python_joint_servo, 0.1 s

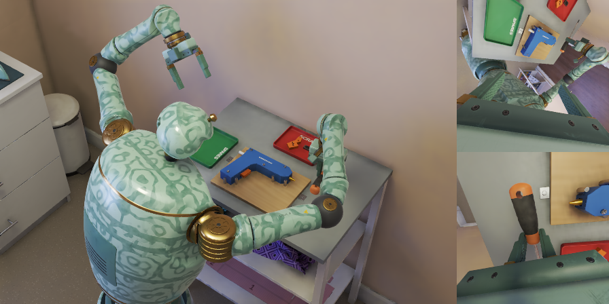R joints 105 25 -74 75 -145 131 158, 634 -153 68, -1 -1 -100, -40 92 0, 26. L joints 135 73 -72 108 -76 116 -138, 414 253 313, 0 -67 -75, 42 -68 61, 110. Torso joints 148. Base. Camera -444 -1041 1514, 43 56 -70, 79 -61 0
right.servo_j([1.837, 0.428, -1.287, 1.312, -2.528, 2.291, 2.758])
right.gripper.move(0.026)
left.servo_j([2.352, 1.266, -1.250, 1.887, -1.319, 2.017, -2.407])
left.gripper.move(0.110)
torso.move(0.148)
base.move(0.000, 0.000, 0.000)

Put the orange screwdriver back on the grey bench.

right.servo_j([1.818, 0.430, -1.283, 1.320, -2.532, 2.275, 2.767])
right.gripper.move(0.000)
